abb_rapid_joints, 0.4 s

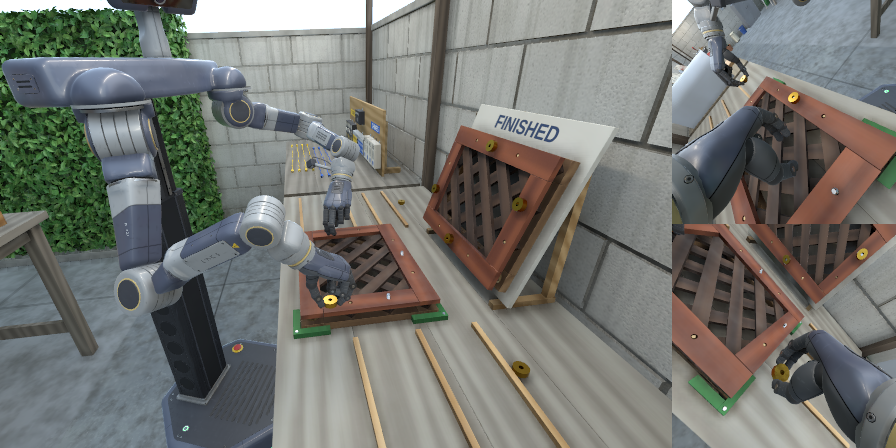R joints 53 27 -48 100 42 -86 -29, 485 -224 107, 0 0 -100, 81 59 0, 22, tips 15 28 124, 23 65 125, 6 65 125, -10 43 56, -22 42 51. L joints 52 72 -100 97 100 -58 -54, 414 105 107, 0 0 -100, 1 100 0, 40, tips 15 -19 124, 23 -74 125, 7 -74 125, -10 -40 66, -22 -39 59. Torso joints 633. Base. Camera 638 -739 536, -22 87 -43, 97 23 -4
T_ROB_R: MoveAbsJ [53.4,27.4,-48.3,100.2,42.2,-85.6,-29.5], vmax, fine, tool0;
T_ROB_R: g_MoveTo 21.9;
T_ROB_R: Set_thumb [15.2,28.2,124.2];
T_ROB_R: Set_index [23.4,65.0,125.4];
T_ROB_R: Set_middle [5.6,65.2,125.1];
T_ROB_R: Set_ring [-9.9,42.9,56.1];
T_ROB_R: Set_little [-22.0,42.1,51.3];
T_ROB_L: MoveAbsJ [52.5,72.4,-99.9,97.0,100.4,-57.8,-53.9], vmax, fine, tool0;
T_ROB_L: g_MoveTo 39.9;
T_ROB_L: Set_thumb [15.3,-19.3,123.9];
T_ROB_L: Set_index [23.5,-73.9,125.3];
T_ROB_L: Set_middle [6.7,-74.4,124.8];
T_ROB_L: Set_ring [-10.3,-40.1,65.7];
T_ROB_L: Set_little [-21.6,-38.6,59.4];
Set_torso [632.9];
Set_base [0.0,0.0,0.0];

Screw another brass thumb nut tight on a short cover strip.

T_ROB_R: MoveAbsJ [32.6,37.7,-48.1,86.9,31.9,-74.5,-3.9], vmax, fine, tool0;
T_ROB_R: g_MoveTo 7.0;
T_ROB_R: Set_thumb [15.3,40.2,121.2];
T_ROB_R: Set_index [22.6,60.6,124.2];
T_ROB_R: Set_middle [5.6,58.4,122.4];
T_ROB_R: Set_ring [-10.0,43.0,55.7];
T_ROB_R: Set_little [-21.7,42.2,51.4];
T_ROB_L: MoveAbsJ [67.7,73.7,-100.0,94.7,98.3,-53.3,-45.7], vmax, fine, tool0;
T_ROB_L: Set_thumb [15.4,-19.1,123.9];
T_ROB_L: Set_index [23.5,-74.0,125.3];
T_ROB_L: Set_ring [-10.4,-40.1,65.8];
T_ROB_L: Set_little [-21.3,-38.6,59.5];
Set_base [0.0,0.1,0.0];
